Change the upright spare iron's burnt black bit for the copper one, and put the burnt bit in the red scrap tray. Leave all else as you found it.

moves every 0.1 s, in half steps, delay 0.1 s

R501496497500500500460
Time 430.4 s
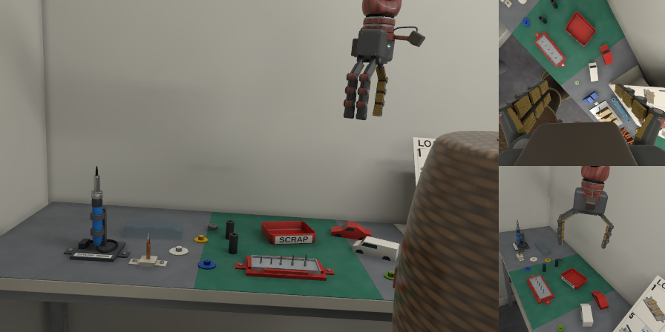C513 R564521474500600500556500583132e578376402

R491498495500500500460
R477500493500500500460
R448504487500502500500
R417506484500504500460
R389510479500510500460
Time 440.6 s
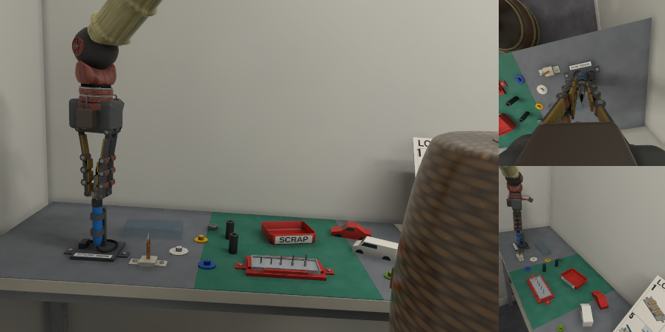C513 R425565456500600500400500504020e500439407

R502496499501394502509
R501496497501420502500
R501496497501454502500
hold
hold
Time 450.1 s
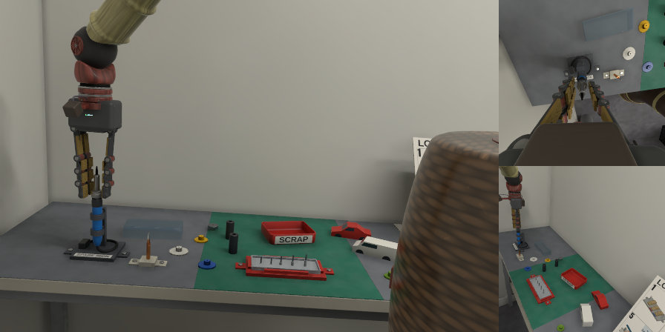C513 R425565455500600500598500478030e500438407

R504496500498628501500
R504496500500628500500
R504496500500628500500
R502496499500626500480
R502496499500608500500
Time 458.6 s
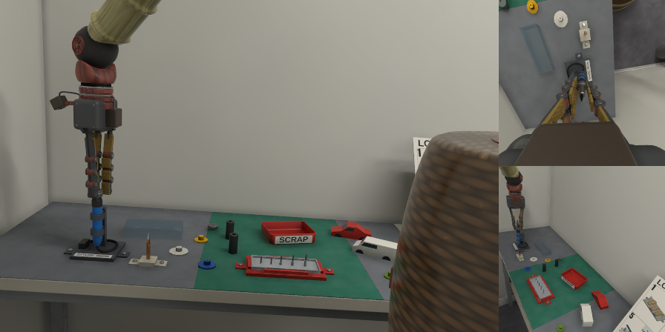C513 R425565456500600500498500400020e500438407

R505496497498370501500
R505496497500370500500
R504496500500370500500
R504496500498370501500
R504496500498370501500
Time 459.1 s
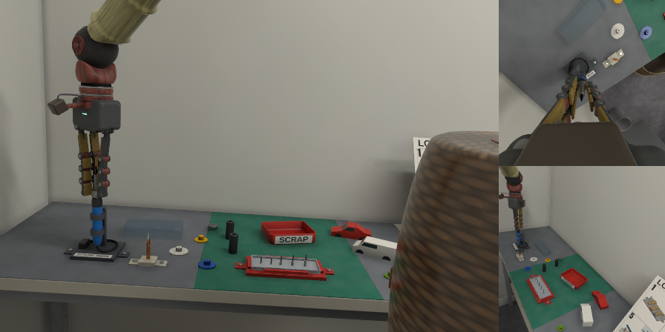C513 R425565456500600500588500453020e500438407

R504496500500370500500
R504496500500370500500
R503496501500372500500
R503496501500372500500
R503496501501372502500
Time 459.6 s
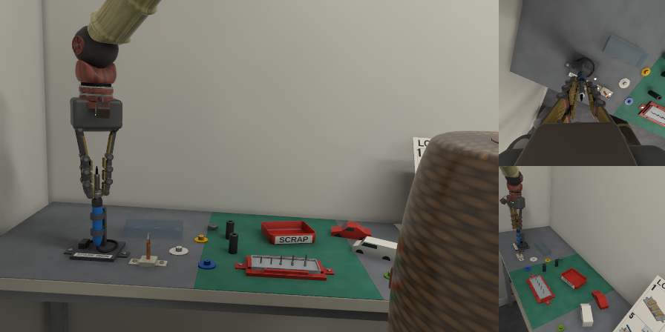C513 R425565456500600500580500559020e500438407

R503496501501372502500
R501496502500372500500
R501496502500372500500
R500496500500372500500
R500496500501372502500
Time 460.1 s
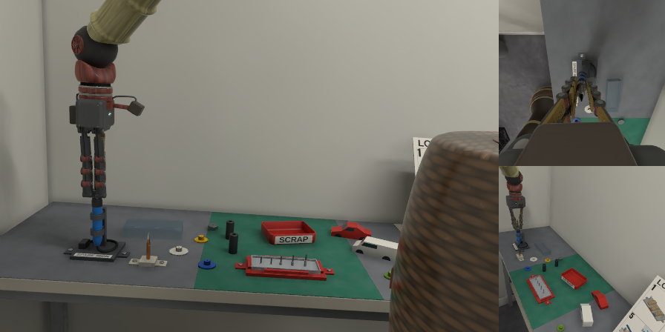C513 R425564456500600500482500598020e500438407

R500496500501372502500
R500496500501372502500
R502496499501372502500
R501496497501370502500
R501496497500370500500
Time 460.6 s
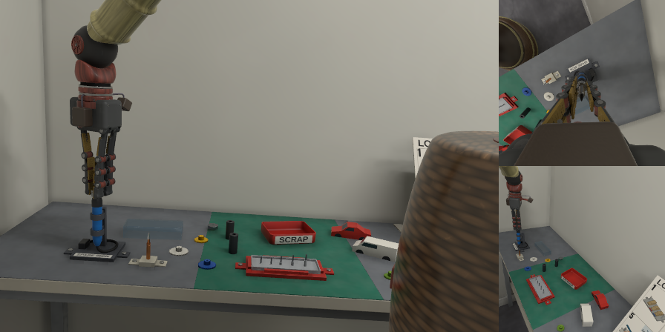C513 R425564456500600501404500528020e500438407

R501496497498376501510
R501496497499394503509
R501496497501416502500
R501496497501452502500
hold
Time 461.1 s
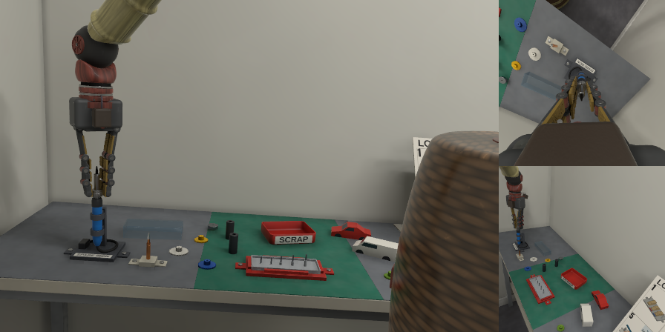C513 R425564456500600500423500436023e500438407

R504496500498498501500
R504496500500502500500
R504496500500516500500
R504496500500536500500
R504496500500572500500
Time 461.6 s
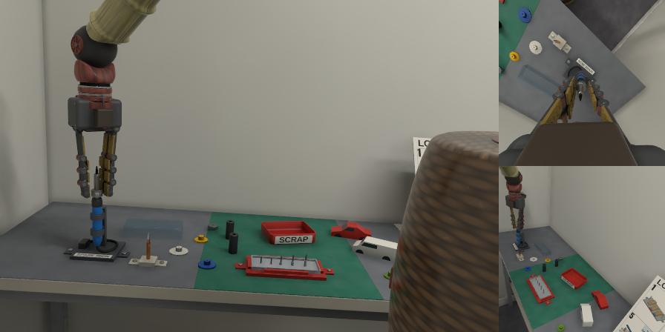C513 R424564455500600500426500433029e500438407

R504496500500600500500
R504496500500616500500
R504496503500620500500
R504496503500622500500
R503496501500622500500
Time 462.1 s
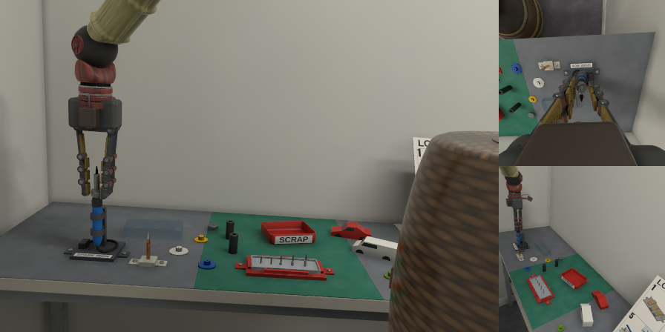C513 R425564456500600500400500509029e500438407

R504496500500620500500
R504496500500620500500
R505496502500620500500
R504496503500622500500
R504496503500622500500
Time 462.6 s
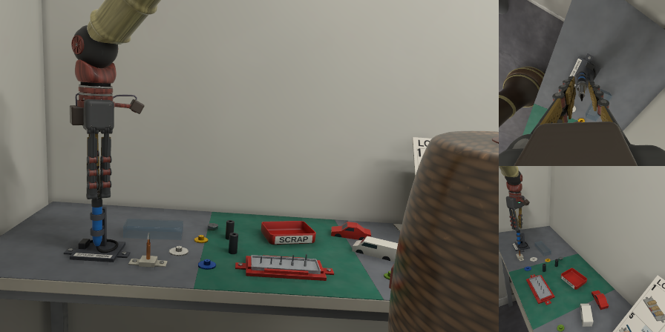C513 R425564456500600501458500591029e500438407

R504496500498616501481
R504498500498590501500
R504496500500560500500
R504496500500530500500
hold
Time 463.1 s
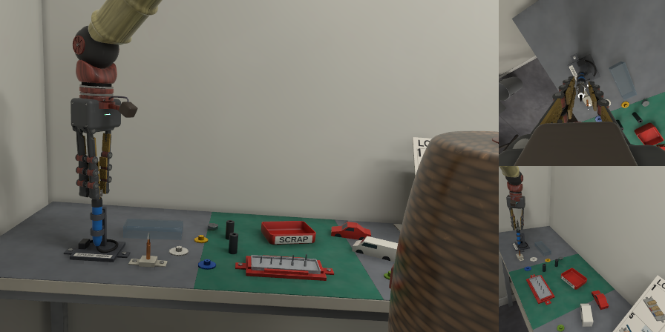C513 R425565456500600500541500591028e500438407

hold
hold
hold
hold
R503496501500482500500
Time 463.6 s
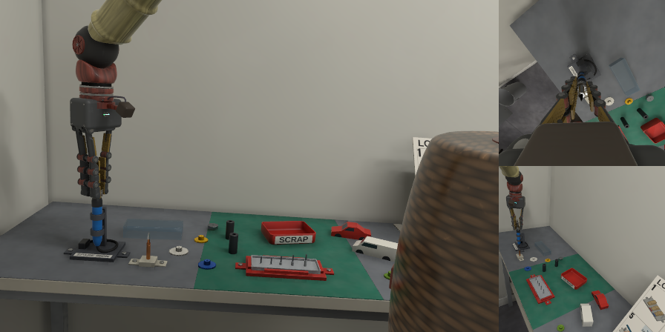C513 R425564456500600500546500589020e500438407

R502494499500462500500
R502494499500428500500
R502494499501400502500
R502492499501382502500
R502492499501380502500
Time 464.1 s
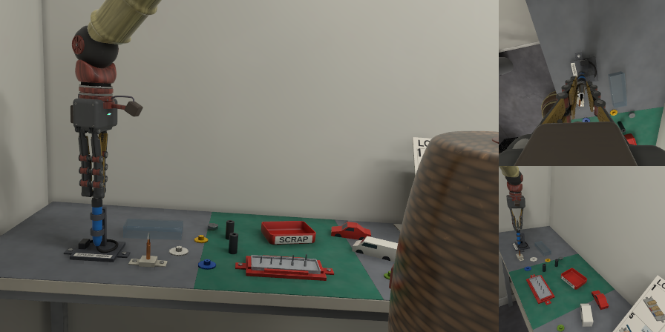C513 R425564456500600500502500600020e500438407

R502492499500380500500
R502490499501380502500
R502490499501378502500
R502490499501378502500
R504490498501378502500
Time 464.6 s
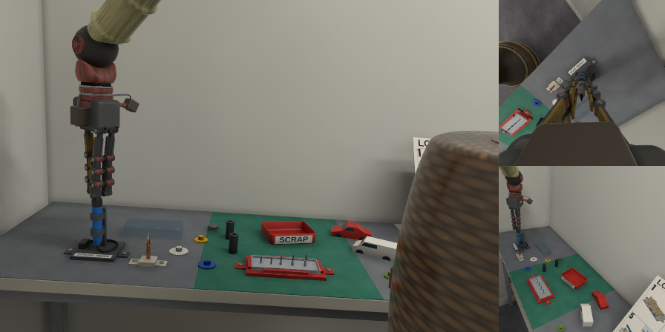C513 R425564456500600500415500552020e500438407

R504490498501380502500
R504488498501380502500
R504488498501384502500
R504490498501408502500
R504496498500440500500
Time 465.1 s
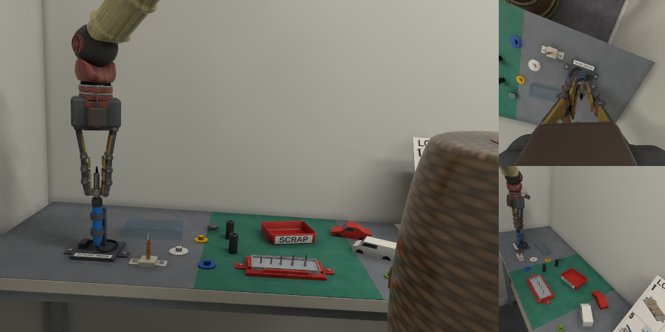C513 R424563456500600500412500453020e500437407

R504502500500472500500
R503500501498490501500
hold
hold
R504482498
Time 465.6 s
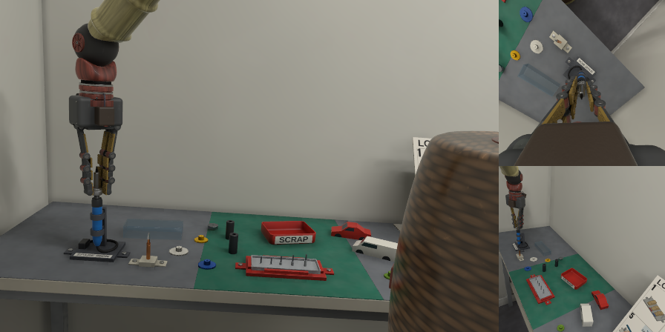C513 R425564456499600500428499430020e500437407

R504470498
R504456500
R504452500
R504436500
R507428501
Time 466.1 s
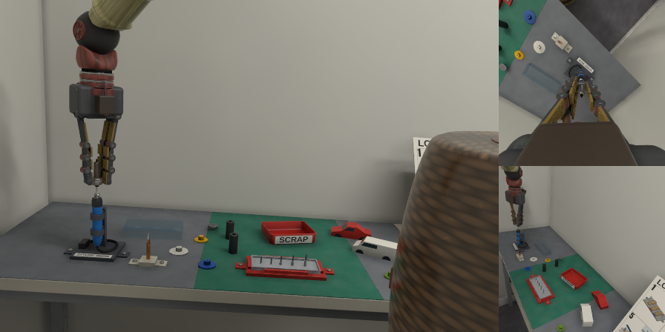C513 R425557456499600500428499430020e502432406

R520438510499502498500
R540460519499506498500
R568488537500516500500
R589506549500526500500
R597532552499534498500
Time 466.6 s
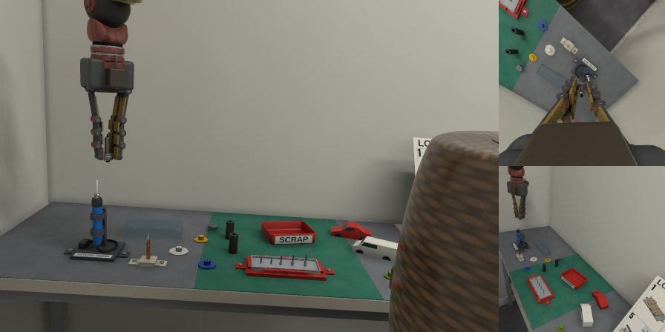C513 R431545459499600500425500434020e507422407

R586554546500538500500
R559586532500540500500
R534610517502542499500
R515628504501544497500
R504630500502542499500
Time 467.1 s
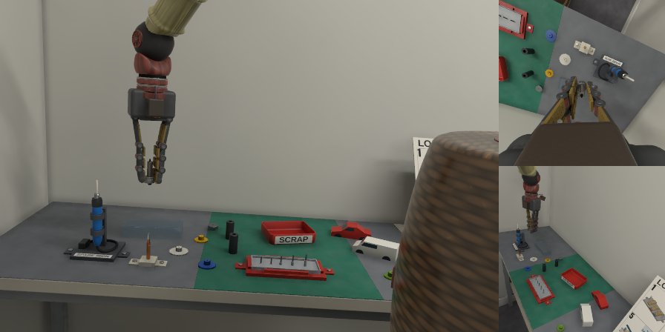C513 R449562469500600499408499462020e512428415

R501618497503530501500
R503598496503516501500
R503566496
R501540497501502502500
R499516498
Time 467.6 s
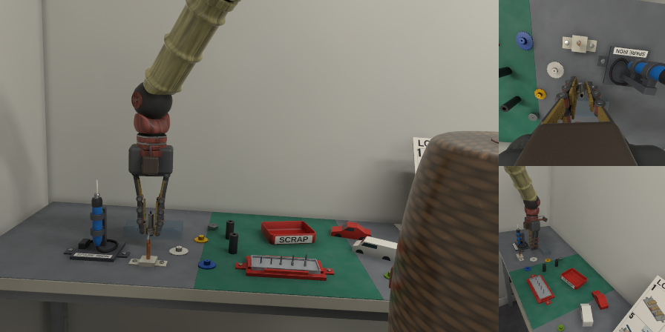C513 R450590470501600500401501483020e508448419

hold
hold
R504496498
hold
hold
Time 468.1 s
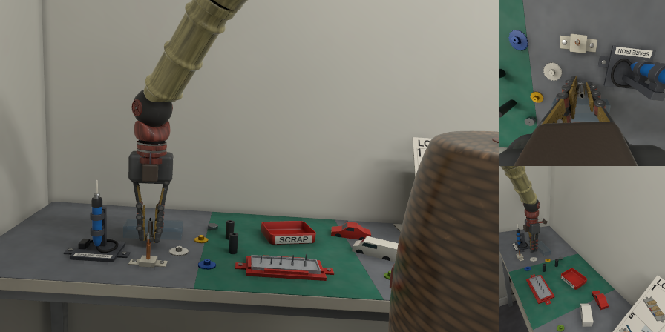C513 R449593470500600500401500484020e508451419

hold
R502506499
R502516499
R502520499
R500514500501500502500
